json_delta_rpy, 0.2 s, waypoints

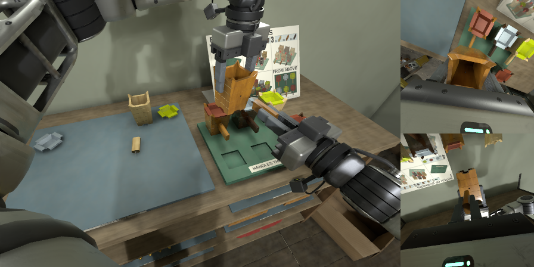R 452 45 1094, 55 84 0, -84 55 0, 13. L 508 142 1114, 0 1 -100, 83 -55 -1, 71. Base. Head 26 45. Camera 113 36 1340, 63 32 -71, 45 -90 0

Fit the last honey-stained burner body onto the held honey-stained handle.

{"right": {"position": {"x": -0.4, "y": 0.2, "z": 0.3}, "grip": 0.00}, "left": {"position": {"x": -2.3, "y": -15.6, "z": 2.0}, "rotation": {"roll": -0.2, "pitch": -0.3, "yaw": -0.1}, "grip": 0.56}}
